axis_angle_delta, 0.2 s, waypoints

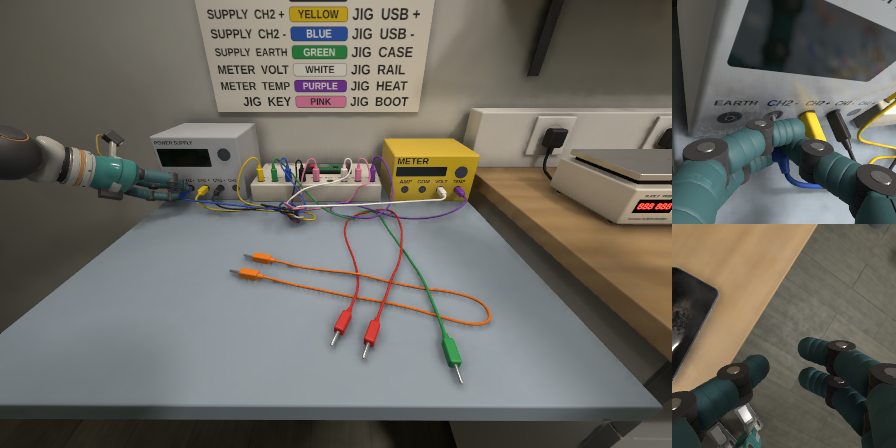R 449 -421 231, 14 -31 -94, -51 -84 20, 19, tips 0 -19 146, 12 18 147, -12 17 147. L 528 541 40, 83 -21 -51, 4 -90 43, 0, tips 0 7 143, 12 5 141, -12 -12 147. Base. Head 24 31. Camera 188 35 264, 78 35 -51, 41 -91 0

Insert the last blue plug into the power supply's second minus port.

right position: 0.2 0.1 -0.1; rotation: -0.44 0.90 0.00 0.1; gripper: 1.9; thumb: 0.0 0.0 0.0; index: 0.0 0.0 -0.1; middle: 0.0 0.0 0.0
left position: 1.2 0.7 0.2; rotation: 0.46 -0.66 0.60 1.0; thumb: 0.0 -2.7 -1.8; index: 0.0 1.2 -0.8; middle: 0.0 2.9 -1.5
base: 0.0 0.0 0.0
head: -0.2 0.1
